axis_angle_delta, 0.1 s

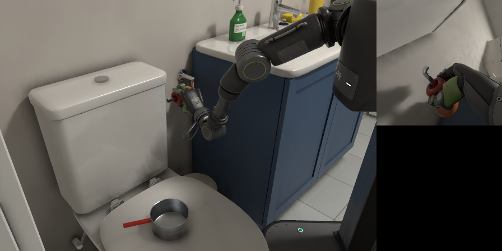R 513 -442 170, 50 -81 -31, 22 -23 95, 50, tips 17 17 113, 26 83 114, 6 82 114, -12 47 56, -25 45 51. Camera 434 637 674, 4 -86 -50, -100 -4 -1

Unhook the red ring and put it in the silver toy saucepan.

position: 0.3 0.2 0.0; gripper: 3.5; thumb: 0.1 1.5 -0.3; index: -0.1 -0.9 0.1; middle: 0.0 -0.4 0.0; ring: 0.0 0.0 0.0; little: 0.0 0.0 0.0
